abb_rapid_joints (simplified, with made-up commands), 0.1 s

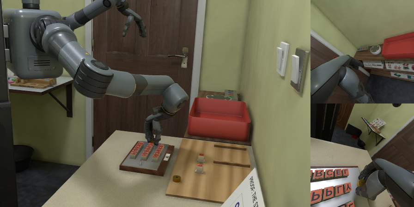R joints -1 71 -15 108 103 -71 -78, 410 -341 38, -1 -2 -100, -2 100 -2, 21, tips 17 27 124, 25 64 125, 6 65 125, -13 40 67. L joints 66 60 -37 116 62 -98 60, 589 148 413, 0 0 -100, -100 0 0, 96, tips 17 13 122, 29 -106 123, 6 -107 125, -18 -107 121. Torso joints 670. Camera -250 -1318 506, 54 80 -26, 83 -55 5
T_ROB_R: MoveAbsJ [-1.3,71.2,-14.8,108.4,102.6,-71.4,-78.0], v10, fine, tool0;
T_ROB_R: g_MoveTo 20.6;
T_ROB_R: Set_thumb [16.9,27.4,123.6];
T_ROB_R: Set_index [25.0,63.8,124.7];
T_ROB_R: Set_middle [5.6,65.1,124.9];
T_ROB_R: Set_ring [-13.1,40.1,66.6];
T_ROB_L: MoveAbsJ [66.4,59.5,-36.8,116.2,62.3,-97.9,59.6], v10, fine, tool0;
T_ROB_L: g_MoveTo 96.0;
T_ROB_L: Set_thumb [16.9,12.7,122.0];
T_ROB_L: Set_index [29.1,-106.0,123.5];
T_ROB_L: Set_middle [5.6,-106.9,124.6];
T_ROB_L: Set_ring [-18.0,-107.0,121.0];
Set_torso [669.6];

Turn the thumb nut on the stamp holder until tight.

T_ROB_R: MoveAbsJ [-12.1,73.7,-9.2,115.1,97.6,-55.3,-58.7], v500, fine, tool0;
T_ROB_R: g_MoveTo 3.6;
T_ROB_R: Set_thumb [17.9,40.4,120.6];
T_ROB_R: Set_index [25.0,59.8,123.7];
T_ROB_R: Set_middle [5.6,58.1,122.9];
T_ROB_R: Set_ring [-13.1,40.1,63.6];
T_ROB_L: MoveAbsJ [66.5,59.4,-36.9,116.0,62.2,-97.8,59.5], v20, fine, tool0;
